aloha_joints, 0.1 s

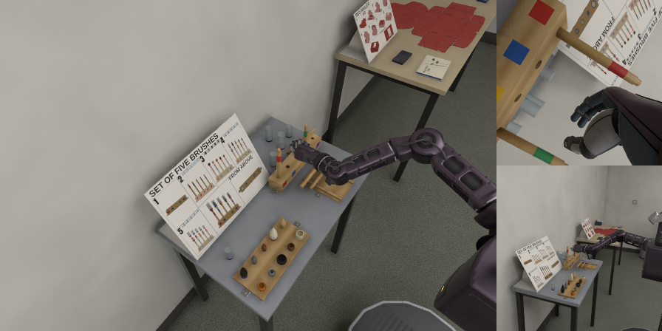R joints 97 22 -120 81 5 -61 36, 720 -125 150, 71 -67 -20, 70 71 7, 21, tips 13 23 105, 20 56 105, 5 56 105, -8 34 55, -18 33 50. Torso joints 526. Base. Camera 212 546 1058, 49 -40 -77, -69 -72 -7
[1.697, 0.383, -2.093, 1.409, 0.085, -1.060, 0.624, 0.26, 0.013, 0.023, 0.105, 0.020, 0.056, 0.105, 0.005, 0.056, 0.105, -0.008, 0.034, 0.055, -0.018, 0.033, 0.050, 0.526, 0.000, 0.000, 0.000]

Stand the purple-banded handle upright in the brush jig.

[1.687, 0.447, -2.024, 1.497, 0.152, -1.082, 0.688, 0.28, 0.013, 0.022, 0.105, 0.021, 0.057, 0.106, 0.006, 0.057, 0.106, -0.008, 0.034, 0.055, -0.018, 0.033, 0.049, 0.526, 0.000, 0.000, 0.000]
